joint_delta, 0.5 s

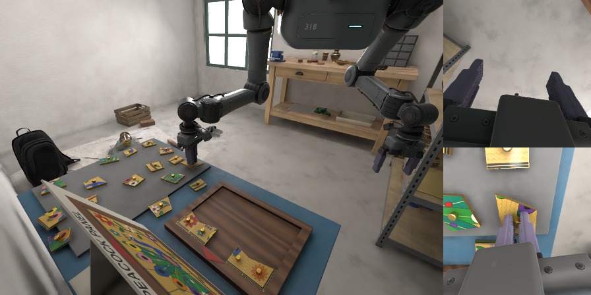R joints -16 -6 34 111 37 -96 40, 234 -459 48, 0 0 -100, -93 36 0, 11. L joints -40 -4 3 127 15 -87 -20, 200 276 53, 0 0 -100, 0 -100 0, 94. Torso joints 489. Base. Camera 901 -246 496, -86 -12 -49, -14 99 0

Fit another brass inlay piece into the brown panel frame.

R518601296503511446695489 B500500500
